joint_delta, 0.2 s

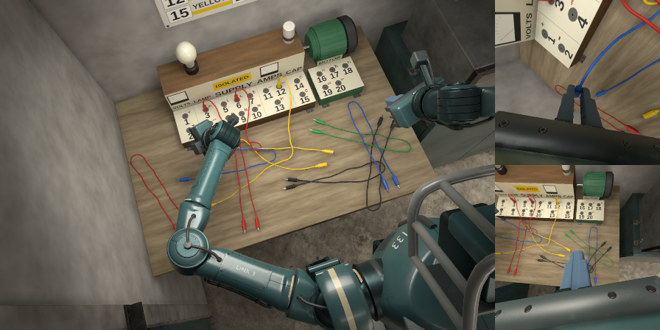R joints 150 25 -105 109 -67 75 63, 400 -41 1260, 53 8 -84, 26 -96 7, 0. L joints 101 56 -110 92 -119 77 -30, 566 419 987, 36 43 -83, -85 -20 -48, 11. Torso joints 412. Base. Camera 80 329 2051, 34 -3 -94, -30 -95 -8

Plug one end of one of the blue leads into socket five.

R500500500500500500500501 L482539556564497440695489 B500500500
